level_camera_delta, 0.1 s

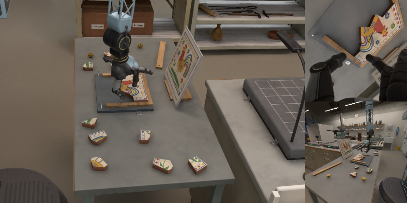R -39 924 1380, 17 96 22, 58 -28 76, 58, tips 0 -42 176, 30 124 158, 0 39 178, -30 125 157. Base. Camera 1013, 4 58 81, 100 -7 0

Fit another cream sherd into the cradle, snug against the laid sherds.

R523496443494494505501t500500500i500501499r500500500 B500500500
